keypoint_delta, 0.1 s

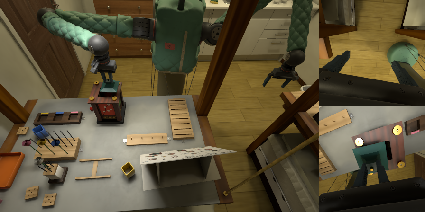R -257 624 676, 0 100 0, -100 0 3, 23. L 774 732 789, 0 100 0, -100 0 10, 110. Base. Camera 937, 3 78 63, 100 -3 0

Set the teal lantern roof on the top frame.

R469521503484501503514500499 L500500500 B500500500
